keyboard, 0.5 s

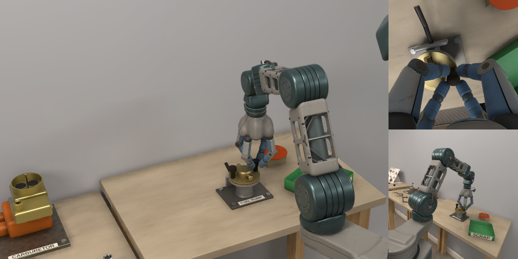R 147 1029 1669, 0 100 -1, 82 0 -57, 22, tips 0 -21 157, 21 0 157, 0 20 158, -22 0 157. Base. Camera 1142, -2 48 88, 100 4 0

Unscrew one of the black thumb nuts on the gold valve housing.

> q31 x12 thumb 0 8 -2 index -9 0 -4 middle 0 -8 -4 ring 10 0 -3
